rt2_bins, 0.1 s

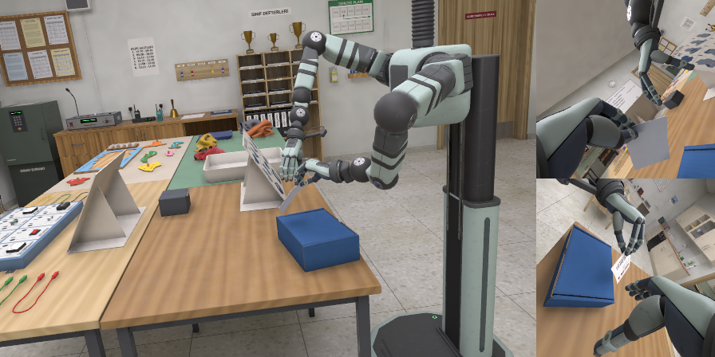R 473 -33 976, 2 0 -100, 50 87 1, 81, tips 13 -11 103, 18 89 104, 3 90 106, -11 90 102. L 472 102 987, 60 -41 -69, -58 38 -72, 0, tips 13 -35 104, 18 -44 105, 3 -45 105, -10 -44 102. Base. Camera 628 1325 1355, -5 -96 -27, -99 7 -10

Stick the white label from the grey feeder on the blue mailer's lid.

0 126 135 122 125 130 134 1 128 128 128 128 128 128 128 128 128 128 128 128 121 132 128 128 128 127 255 128 128 128 128 128 128 128 128 128 128 128 128 128 128 128
